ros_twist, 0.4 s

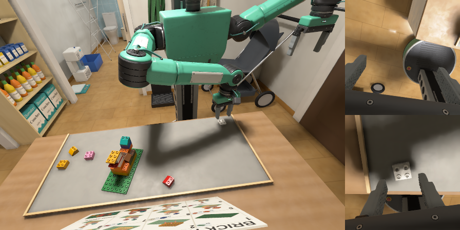R 418 57 61, 0 0 -100, 12 -99 0, 50. L 398 370 320, 0 0 -100, 0 -100 0, 110. Base. Camera 954 -251 567, -76 9 -65, 17 98 -7

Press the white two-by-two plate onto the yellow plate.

right_twist: {linear: {x: 0.003, y: 0.000, z: -0.085}, angular: {x: 0.00, y: 0.00, z: 0.02}}
right_gripper: {position: 0.050}
left_twist: {linear: {x: 0.000, y: 0.000, z: 0.000}, angular: {x: 0.00, y: 0.00, z: 0.00}}
left_gripper: {position: 0.110}
cmd_vel: {linear: {x: 0.000, y: 0.000}, angular: {z: 0.000}}
